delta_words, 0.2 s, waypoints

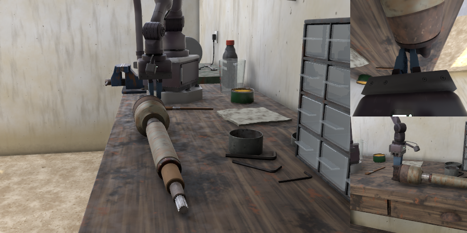R -64 189 1010, -2 100 8, -99 -1 -15, 10. Camera 1169, -1 25 97, 100 2 0

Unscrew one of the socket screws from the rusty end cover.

R right 4 down 3 away 2 tipnear 4 ccw 2 tipleft 28 close 10
